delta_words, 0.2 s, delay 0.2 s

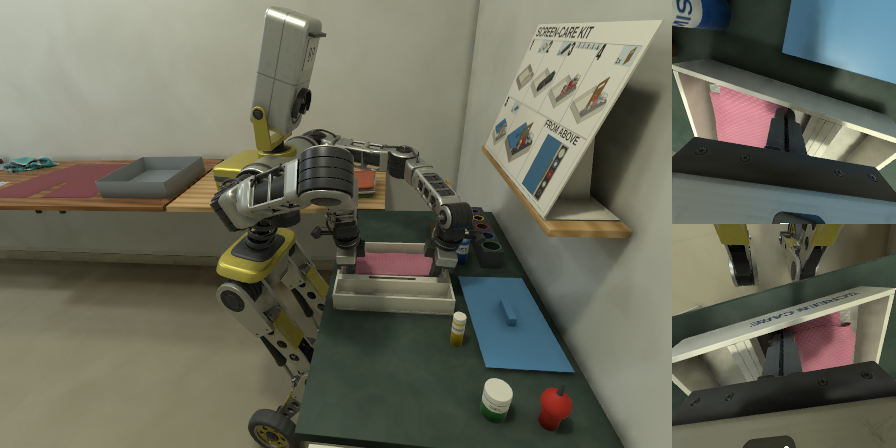R 9 587 770, 6 98 20, 14 -21 97, 2. L 233 586 741, -11 97 22, -13 20 -97, 2. Base. Camera 619, -3 49 87, 100 6 0

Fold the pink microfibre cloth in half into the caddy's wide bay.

R right 0 tipaway 0 open 18 L right 0 open 20 B500500500
